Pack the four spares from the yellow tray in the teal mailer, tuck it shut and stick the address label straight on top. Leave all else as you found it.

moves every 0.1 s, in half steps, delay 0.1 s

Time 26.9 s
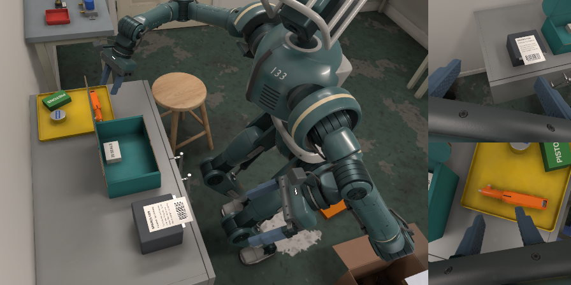C548 R434702473465589470427493568046e489668554 L535663340423564495506516599110e625686341

R479504504506448497500
R479506507506448497500
R479506507506446497500
R480506506506448497500
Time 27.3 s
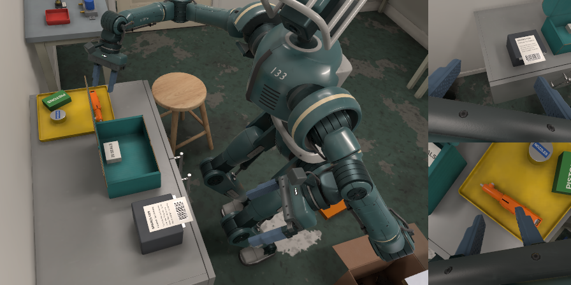C548 R428704474482591463405494531046e486667550 L535663340423564495506516599110e625686341

R480506506507448496500
R480506508507448496500
R479506510506446497500
R479504510506448497500
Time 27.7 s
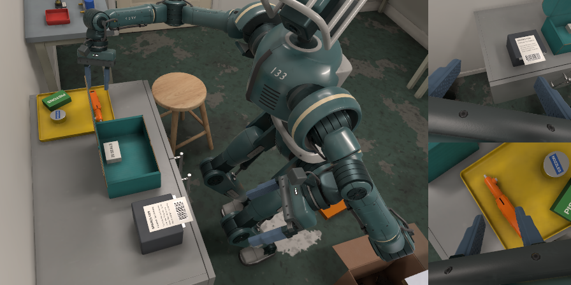C548 R424705476499593463400497494046e482667542 L535663340423564495506516599110e625686341

R482504510506452497500
R489502506503468497500
hold
hold
